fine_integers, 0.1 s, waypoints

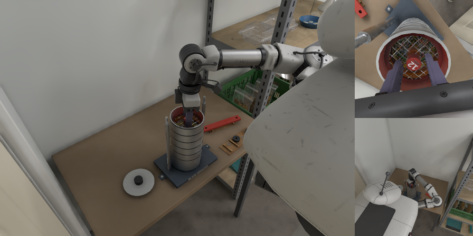R 584 -4 235, 2 5 -100, -86 52 1, 40. Base. Camera 116 394 809, 58 -44 -68, -62 -79 -2
58388,-418,23524,-15256,27008,576,4024,0,0,0

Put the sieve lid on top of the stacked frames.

58387,-418,23824,-15275,27016,505,4024,-63,0,0
